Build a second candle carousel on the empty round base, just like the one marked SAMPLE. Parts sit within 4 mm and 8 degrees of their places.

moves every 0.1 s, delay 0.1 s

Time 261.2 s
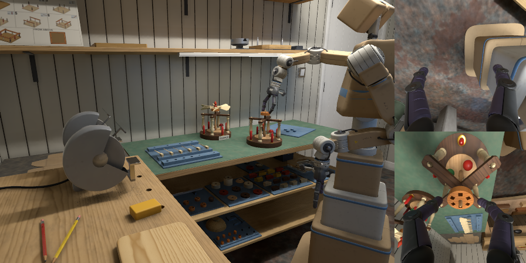C514 R610567653471596495518500402069t500457646i500543647e683486665 L630640508500600500556500583126t500575646i500426647e688562484

R513479500500524495500
R513477499500526495500
R512477500500523495500e497480490
R512479500500514496500e500478492
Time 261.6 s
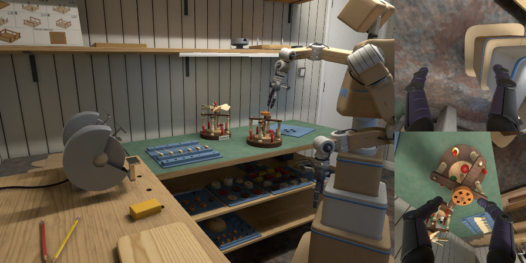C514 R615558653477597503485500401069t500457646i500543647e683480663 L630640508500600500556500583126t500575646i500426647e688562483

R511482500e504480496
R507489500500501499500e505488499
R504495500
R501499499
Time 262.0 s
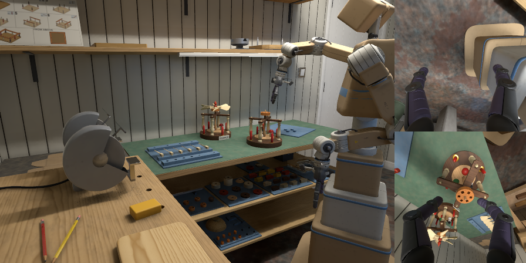C514 R618554653479598504480500402069t500457646i500543647e684474662 L630640508500600500556500583126t500575646i500426647e688562483

hold
hold
hold
B501501500
B505506502
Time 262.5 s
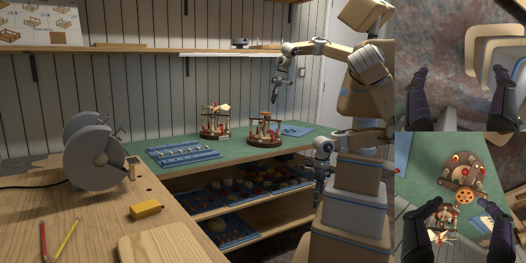C514 R618554653479598504480500402069t500457646i500543647e684474662 L630640508500600500556500583126t500575646i500426647e688562483

B512514504
B519522507
B525529509
B531537511
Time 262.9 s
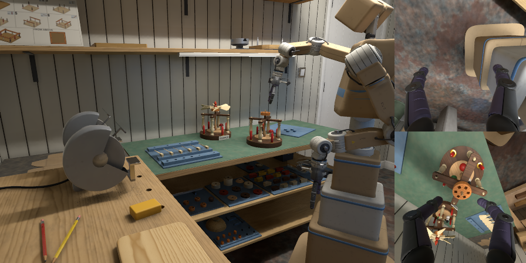C514 R609554650479598504482500402069t500457646i500543647e671474658 L622640504500600500554500584126t500575646i500426647e678562481

B535542513
B539546514
B542551516
B545554517
